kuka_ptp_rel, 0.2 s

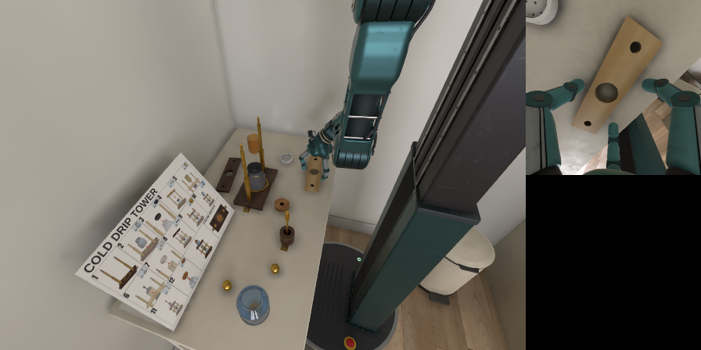R joints 81 -2 83 40 -82 86, 194 -264 754, 0 0 -100, -99 -13 0, 95, tips 0 -56 152, 49 28 152, -48 28 152. Torso joints 768. Base. Camera 94 513 1474, 30 -65 -70, -93 -36 -7

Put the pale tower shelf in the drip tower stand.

PTP_REL {A1 0.05, A2 0.46, A3 -3.14, A4 0.30, A5 2.02, A6 -1.82}
GRIP(85.8)
SET_thumb({thumb_x 0.0, thumb_y 6.2, thumb_z 0.0})
SET_index({index_x -7.2, index_y -4.4, index_z 0.0})
SET_middle({middle_x 5.9, middle_y -4.3, middle_z 0.2})
